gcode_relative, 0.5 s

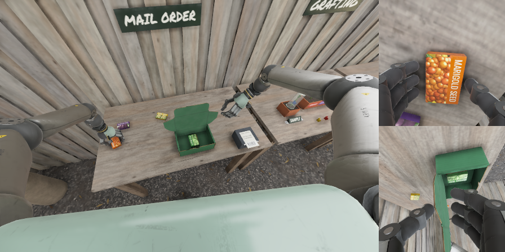R 613 -271 207, -6 68 -73, -100 -5 4, 24, tips 0 -21 143, 23 21 146, 0 21 146, -23 21 146. L 584 450 22, 0 0 -100, -47 88 0, 68, tips 0 44 145, 23 -42 147, 0 -42 147, -23 -42 147. Base. Head -6 55. Camera 128 -9 781, 57 -6 -82, -10 -99 0

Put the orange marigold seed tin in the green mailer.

T1 G91 G1 X13.1 Y2.8 Z-2.3 A2.2 B-1.9 C4.6 S28.0
T1 M100 (thumb) 0.0 0.9 1.2
T1 M100 (index) 0.0 -1.6 0.5
T1 M100 (middle) 0.0 -1.6 0.5
T1 M100 (ring) 0.0 -1.6 0.5
T2 G91 G1 X-0.4 Y0.4 Z-1.4 A0.0 B0.0 C0.0 S44.0
T2 M100 (thumb) 0.0 -14.6 -1.8
T2 M100 (index) 0.0 9.1 -0.9
T2 M100 (middle) 0.0 9.5 -0.9
T2 M100 (ring) 0.0 9.2 -0.9
